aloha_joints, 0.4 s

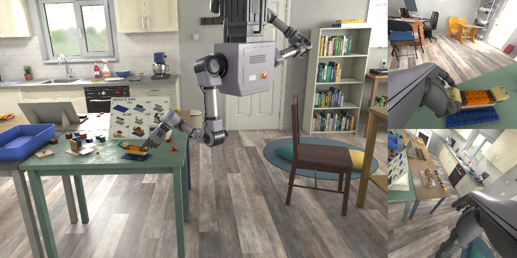R joints 53 99 123 -74 98 -147, 278 -354 565, 0 0 -100, 100 0 0, 96, tips 15 -12 123, 26 105 124, 5 106 125, -16 106 122, -40 102 103. L joints -14 2 110 -46 -89 144, 346 432 77, 58 34 -74, 62 -78 12, 17, tips 14 -24 124, 22 -67 126, 5 -45 63, -12 -43 56, -28 -40 51. Torso joints 737. Base. Camera -1020 1148 668, 75 -59 -31, -63 -78 -3
[-0.252, 0.042, 1.919, -0.798, -1.556, 2.516, 0.18, 0.014, -0.024, 0.124, 0.022, -0.067, 0.126, 0.005, -0.045, 0.063, -0.012, -0.043, 0.056, -0.028, -0.040, 0.051, 0.920, 1.723, 2.150, -1.295, 1.718, -2.563, 1.00, 0.015, -0.012, 0.123, 0.026, 0.105, 0.124, 0.005, 0.106, 0.125, -0.016, 0.106, 0.122, -0.040, 0.102, 0.103, 0.737, 0.000, 0.000, 0.000]

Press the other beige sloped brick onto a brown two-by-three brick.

[-0.240, 0.062, 1.961, -0.777, -1.586, 2.470, 0.23, 0.015, -0.020, 0.124, 0.023, -0.072, 0.126, 0.005, -0.044, 0.065, -0.012, -0.043, 0.057, -0.028, -0.040, 0.052, 0.920, 1.723, 2.151, -1.295, 1.718, -2.562, 1.00, 0.015, -0.012, 0.123, 0.026, 0.105, 0.124, 0.005, 0.106, 0.125, -0.016, 0.106, 0.122, -0.040, 0.102, 0.103, 0.737, 0.000, 0.000, 0.000]
